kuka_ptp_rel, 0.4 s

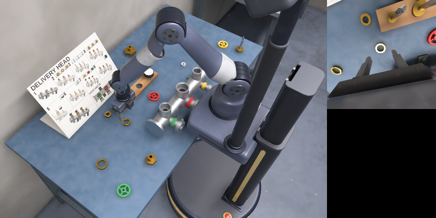R joints -35 51 89 0 40 33, 431 262 883, -1 -1 -100, 4 -100 1, 61. Torso joints 578. Base. Camera -166 812 2026, 33 -48 -81, -81 -59 2

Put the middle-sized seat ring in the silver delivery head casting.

PTP_REL {A1 0.03, A2 3.83, A3 -1.07, A4 -0.01, A5 -2.87, A6 1.31}
